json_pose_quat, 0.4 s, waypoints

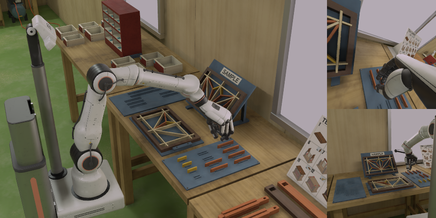R 678 -36 68, 3 -1 -100, 78 -63 3, 12, tips 22 50 176, 34 83 178, 9 83 178, -14 57 94, -30 55 84. Base. Camera -160 -1535 1233, 30 80 -51, 93 -36 -2
{"arm": {"position": [0.678, -0.036, 0.068], "rotation": [0.013, 0.902, 0.432, 0.011], "gripper": 0.012, "thumb": [0.022, 0.050, 0.176], "index": [0.034, 0.083, 0.178], "middle": [0.009, 0.083, 0.178], "ring": [-0.014, 0.057, 0.094], "little": [-0.030, 0.055, 0.084]}, "base": [0.000, 0.000, 0.000]}

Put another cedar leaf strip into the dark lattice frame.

{"arm": {"position": [0.732, -0.132, 0.062], "rotation": [0.045, 0.986, 0.162, 0.007], "thumb": [0.022, 0.051, 0.176], "middle": [0.009, 0.083, 0.177], "ring": [-0.014, 0.058, 0.094], "little": [-0.029, 0.055, 0.084]}}
